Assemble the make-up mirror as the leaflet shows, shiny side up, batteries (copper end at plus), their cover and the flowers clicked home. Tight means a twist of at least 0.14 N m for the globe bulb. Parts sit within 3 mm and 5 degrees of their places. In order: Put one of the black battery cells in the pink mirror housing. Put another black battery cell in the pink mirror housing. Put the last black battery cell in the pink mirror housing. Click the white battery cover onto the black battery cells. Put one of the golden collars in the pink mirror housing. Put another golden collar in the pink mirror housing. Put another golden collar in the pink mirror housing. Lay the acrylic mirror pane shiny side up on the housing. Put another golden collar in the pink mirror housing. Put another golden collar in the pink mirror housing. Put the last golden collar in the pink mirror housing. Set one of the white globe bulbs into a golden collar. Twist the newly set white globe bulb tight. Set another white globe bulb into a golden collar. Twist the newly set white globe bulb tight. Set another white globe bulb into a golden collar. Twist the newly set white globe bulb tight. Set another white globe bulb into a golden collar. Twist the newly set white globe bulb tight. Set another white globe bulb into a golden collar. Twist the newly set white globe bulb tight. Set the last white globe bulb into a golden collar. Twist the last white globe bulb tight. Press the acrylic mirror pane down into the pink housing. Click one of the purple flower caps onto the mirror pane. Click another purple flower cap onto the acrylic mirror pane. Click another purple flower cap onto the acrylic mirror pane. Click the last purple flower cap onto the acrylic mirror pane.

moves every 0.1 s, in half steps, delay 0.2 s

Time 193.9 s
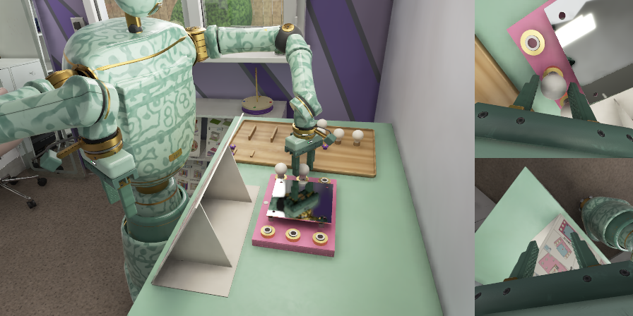C532 R438606381499600500428500570053e366561379 L541658475500600500422500437048e537572541

L500498502500388502500
L498500502500390502500e500508504
L500500502500390502500
L500500500502390502500
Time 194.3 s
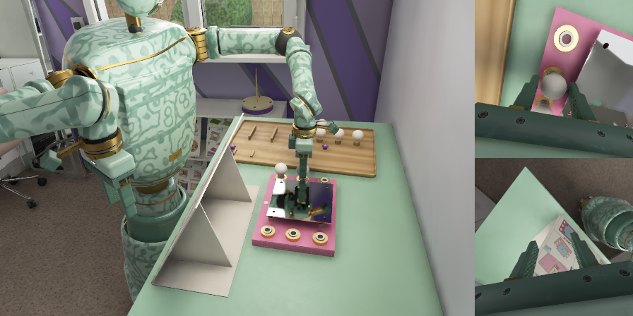C532 R438606381499600500428500570053e366561379 L541658475500600500491500400048e538575542

L500500500502390502500
L498498500500390502500
L498498502500390502500
L500498502500394502500
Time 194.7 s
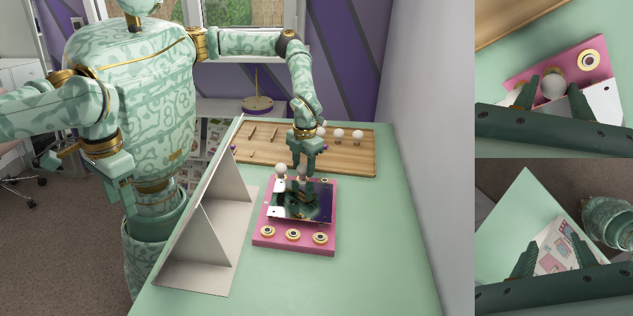C532 R438606381499600500428500570053e366561379 L541658475500600500565500424048e538577543

L500500502500412502500
L500500500500436500486
L500500500500466500500
L500500500500488500500
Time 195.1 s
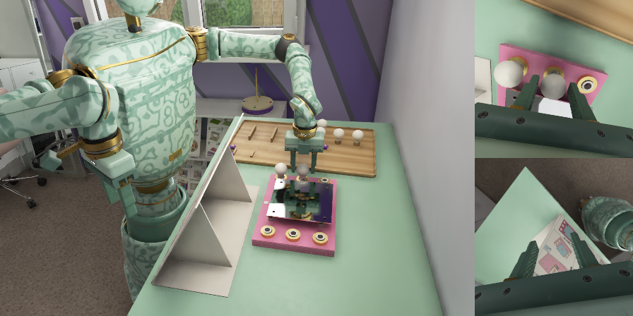C532 R438606381499600500428500570053e366561379 L541658475500600500598500478048e538581545

hold
L500500500500504500500
L500500500500522500500
L500500500500546500500
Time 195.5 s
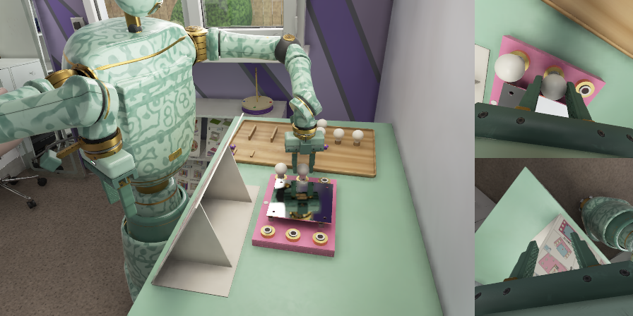C532 R438606381499600500428500570053e366561379 L541658475500600500600500494038e538581545

L500500500500576498500
L500500500500598498500e502478492
L500500500500608498500
L498500500498610496500
